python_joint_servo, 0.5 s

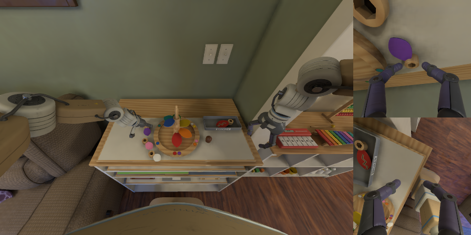R joints 113 48 -125 108 -69 9 -54, 369 -352 175, 0 0 -100, -93 -36 0, 50, tips 0 -34 146, 0 33 147. L joints 79 23 -116 74 -33 -19 33, 548 196 42, 48 -13 -87, 25 97 0, 42, tips 0 30 146, 0 -29 147. Torso joints 627. Base. Head 0 49. Camera 96 -1 634, 66 0 -75, 0 -100 0
right.servo_j([1.975, 0.834, -2.179, 1.891, -1.200, 0.157, -0.937])
right.gripper.move(0.050)
right.move_thumb(0.000, -0.034, 0.146)
right.move_index(0.000, 0.033, 0.147)
left.servo_j([1.387, 0.402, -2.029, 1.291, -0.580, -0.339, 0.584])
left.gripper.move(0.042)
left.move_thumb(0.000, 0.030, 0.146)
left.move_index(0.000, -0.029, 0.147)
torso.move(0.627)
base.move(0.000, 0.000, 0.000)
head.move(0.001, 0.849)

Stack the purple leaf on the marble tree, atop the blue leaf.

right.move_thumb(0.000, -0.033, 0.146)
left.servo_j([1.362, 0.387, -2.033, 1.255, -0.555, -0.335, 0.568])
left.gripper.move(0.010)
left.move_thumb(0.000, 0.007, 0.140)
left.move_index(0.000, 0.002, 0.137)
head.move(0.002, 0.848)
